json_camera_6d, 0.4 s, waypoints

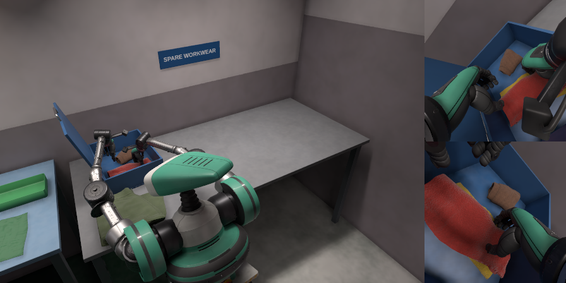R -416 131 1593, 10 87 48, -65 -30 70, 52, tips 15 13 124, 21 80 125, 4 81 125, -12 81 122, -28 83 109. L -528 78 1486, 4 84 53, 37 48 -79, 42, tips 15 -18 124, 21 -75 125, 4 -75 125, -12 -76 122, -27 -78 109. Base. Camera 1003, -4 -84 -55
{"right": {"position": [-0.416, 0.131, 1.593], "rotation": [-0.752, 0.381, -0.539, -0.652, -0.302, 0.696], "gripper": 0.052, "thumb": [0.015, 0.013, 0.124], "index": [0.021, 0.080, 0.125], "middle": [0.004, 0.081, 0.125], "ring": [-0.012, 0.081, 0.122], "little": [-0.028, 0.083, 0.109]}, "left": {"position": [-0.528, 0.078, 1.486], "rotation": [0.928, -0.231, 0.293, 0.370, 0.483, -0.794], "gripper": 0.042, "thumb": [0.015, -0.018, 0.124], "index": [0.021, -0.075, 0.125], "middle": [0.004, -0.075, 0.125], "ring": [-0.012, -0.076, 0.122], "little": [-0.027, -0.078, 0.109]}, "base": [0.000, 0.000, 0.000]}

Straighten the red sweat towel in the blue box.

{"right": {"position": [-0.416, 0.137, 1.598], "rotation": [-0.752, 0.383, -0.537, -0.650, -0.296, 0.700], "gripper": 0.053, "thumb": [0.016, 0.012, 0.125], "index": [0.021, 0.080, 0.125], "middle": [0.004, 0.080, 0.125], "ring": [-0.012, 0.082, 0.122], "little": [-0.027, 0.082, 0.109]}, "left": {"position": [-0.528, 0.079, 1.486], "rotation": [0.928, -0.231, 0.293, 0.370, 0.482, -0.794], "gripper": 0.041, "thumb": [0.015, -0.018, 0.124], "index": [0.021, -0.075, 0.125], "middle": [0.004, -0.074, 0.125], "ring": [-0.013, -0.076, 0.122], "little": [-0.027, -0.078, 0.109]}, "base": [0.000, 0.000, 0.000]}
